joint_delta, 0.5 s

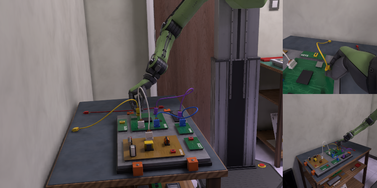R joints -10 42 67 -39 119, 387 -595 843, 50 1 -87, -7 -100 -5, 4, tips 17 34 124, 16 61 125, 7 45 63, -10 43 56. Torso joints 863. Base. Camera 1671 -613 1271, -96 3 -27, 4 100 -5

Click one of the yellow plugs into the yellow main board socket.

R486507487564487496t505538481i507465481m500500500r500500500 B500500500
